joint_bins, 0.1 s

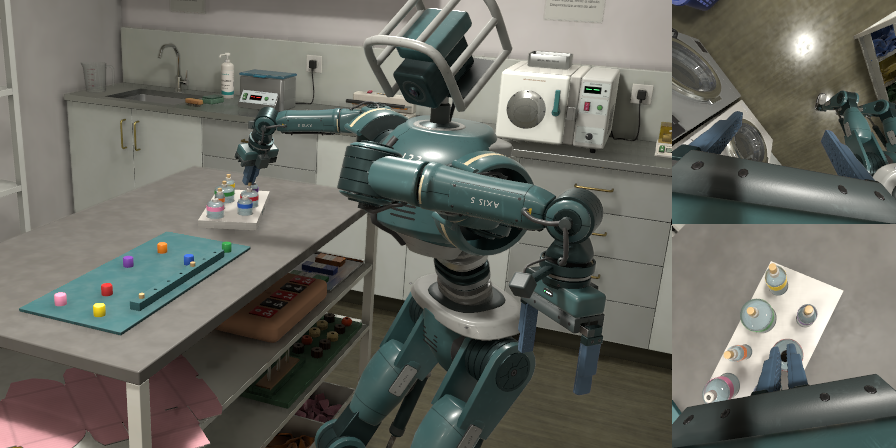R joints 90 119 -94 87 -109 67 49, 181 -776 99, 11 -43 -90, -97 -24 0, 10. L joints 109 13 79 112 70 89 53, 164 571 203, 0 0 -100, 0 -100 0, 110. Torso joints 385. Base. Camera 817 1320 706, -38 -87 -32, -92 39 4

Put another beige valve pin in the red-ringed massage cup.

128 127 126 127 128 126 129 1 128 128 128 128 128 128 128 255 128 128 128 128
